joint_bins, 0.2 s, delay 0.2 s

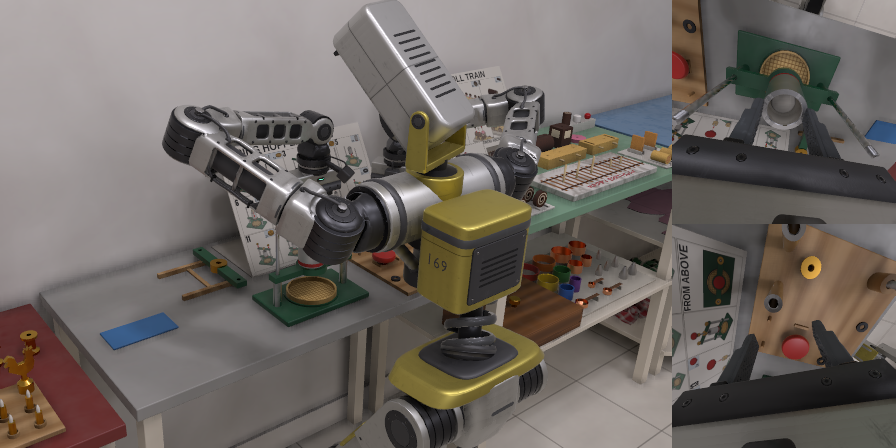R joints 113 57 -116 117 -82 79 116, 390 -239 119, 0 0 -100, -86 -50 0, 68. L joints 116 27 -101 120 111 -80 89, 321 57 185, 0 0 -100, 0 100 0, 50. Torso joints 325. Base. Camera -841 935 854, 71 -57 -42, -62 -79 3

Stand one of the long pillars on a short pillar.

133 108 120 144 94 144 166 97 132 136 132 122 134 118 117 116 128 128 128 128
